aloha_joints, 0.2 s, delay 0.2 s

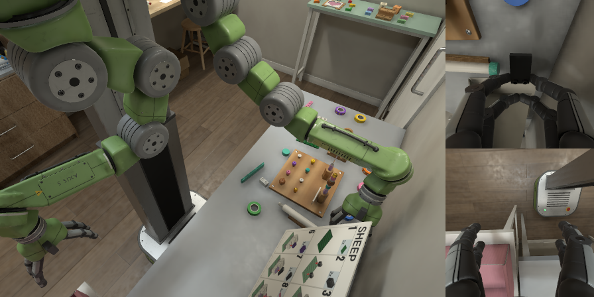R joints 98 -67 75 93 136 126 -53, 50 -406 102, 0 0 -100, 0 100 0, 126, tips 18 -74 147, 18 74 147, -18 74 147, -18 -74 147. L joints 0 31 18 39 60 -108 -147, 624 92 66, 0 -43 -90, 100 -2 1, 26, tips 19 21 146, 18 -21 146, -18 -6 142, -18 6 142. Torso joints 834. Base. Camera 514 -331 786, -39 52 -76, 80 60 0
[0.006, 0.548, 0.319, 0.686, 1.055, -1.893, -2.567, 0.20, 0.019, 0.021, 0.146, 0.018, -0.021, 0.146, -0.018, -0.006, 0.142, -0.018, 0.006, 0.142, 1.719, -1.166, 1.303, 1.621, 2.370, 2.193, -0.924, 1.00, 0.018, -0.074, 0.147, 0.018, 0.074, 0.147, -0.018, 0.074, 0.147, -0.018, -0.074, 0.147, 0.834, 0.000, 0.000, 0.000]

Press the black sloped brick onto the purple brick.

[0.011, 0.532, 0.347, 0.695, 1.065, -1.924, -2.529, 0.09, 0.019, 0.000, 0.138, 0.018, 0.008, 0.133, -0.018, 0.006, 0.135, -0.018, -0.006, 0.135, 1.720, -1.166, 1.304, 1.621, 2.371, 2.193, -0.925, 1.00, 0.018, -0.074, 0.147, 0.018, 0.074, 0.147, -0.018, 0.074, 0.147, -0.018, -0.074, 0.147, 0.834, 0.000, 0.000, 0.000]
